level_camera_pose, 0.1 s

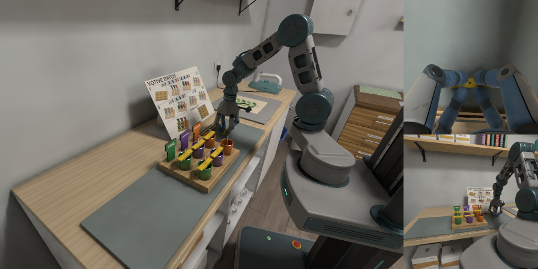R 145 486 863, 0 100 0, -96 0 -28, 17, tips 0 -18 156, 19 0 156, 0 18 156, -19 0 156. Camera 520, 2 52 86, 100 -5 0
R536622466500600500404500472017t500500500i500500500m500500500r500500500

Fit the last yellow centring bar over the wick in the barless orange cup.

R536622466500600500404500472002t500507497i489500495m500489495r511500495
